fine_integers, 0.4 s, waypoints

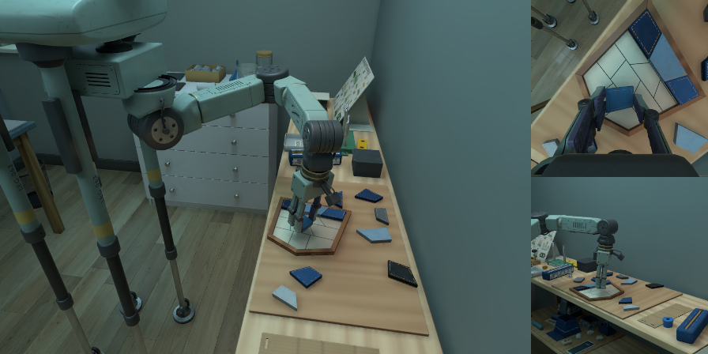R 618 -44 66, -10 11 -99, 71 70 0, 44. Base. Camera 655 -728 608, -17 83 -53, 98 20 0
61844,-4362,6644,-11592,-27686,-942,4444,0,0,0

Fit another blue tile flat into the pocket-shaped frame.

57022,-1146,5811,-2945,-29661,-257,3893,-18,22,1
